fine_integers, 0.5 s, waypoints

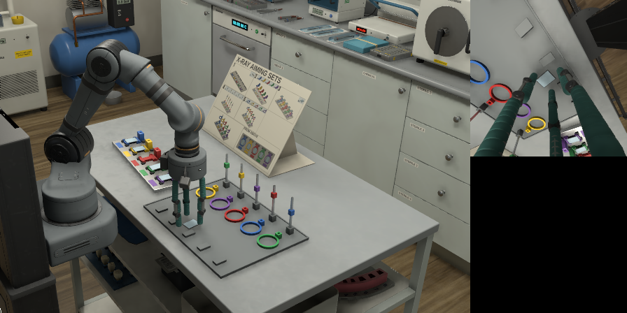R 338 -120 34, 0 -1 -100, -100 -10 0, 51. Base. Camera -405 -1285 951, 54 70 -47, 80 -60 2
33800,-12031,3405,23231,-21079,106,5090,0,0,0

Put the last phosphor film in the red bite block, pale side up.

33362,-12156,2315,23088,-21235,107,5091,-6,-4,3
